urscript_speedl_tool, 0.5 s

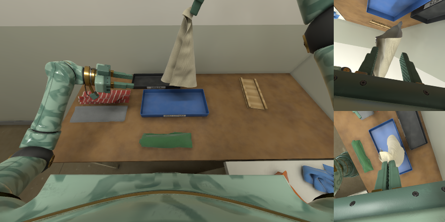R 77 107 395, -32 94 5, 17 0 99, 2. L -154 328 352, 89 38 24, -26 0 97, 45. Base. Head 0 58. Camera 545, 0 85 53, 100 0 0

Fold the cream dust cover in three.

speedl(in_tool([0.000, 0.000, 0.000, 0.00, 0.00, 0.00]), a=5) # right
rq_move(252) # right
speedl(in_tool([-0.011, -0.013, 0.029, 0.00, -0.07, 0.00]), a=5) # left
rq_move(158) # left
set_base([0.000, 0.000, 0.000])
set_head([0.00, 0.00])
